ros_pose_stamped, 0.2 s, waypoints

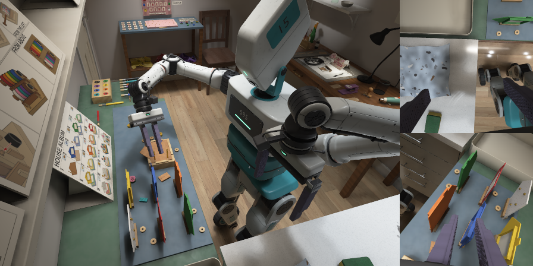R 462 -112 213, 1 65 -76, 98 16 15, 30. L 287 334 403, 0 0 -100, 0 -100 0, 128. Base. Camera 634 570 912, -36 -67 -65, -89 45 3
right_pose: {position: {x: 0.4620, y: -0.1117, z: 0.2131}, orientation: {x: -0.589, y: -0.730, z: -0.272, w: 0.212}}
right_gripper: {position: 0.0299}
left_pose: {position: {x: 0.2870, y: 0.3341, z: 0.4031}, orientation: {x: 1.000, y: 0.000, z: 0.000, w: 0.000}}
left_gripper: {position: 0.1280}
base: {forward: 0.0000, left: 0.0000, turn_left: 0.000}

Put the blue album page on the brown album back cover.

right_pose: {position: {x: 0.4713, y: -0.1259, z: 0.1986}, orientation: {x: -0.640, y: -0.671, z: -0.298, w: 0.226}}
left_pose: {position: {x: 0.2869, y: 0.3341, z: 0.4031}, orientation: {x: 1.000, y: 0.000, z: 0.000, w: 0.000}}
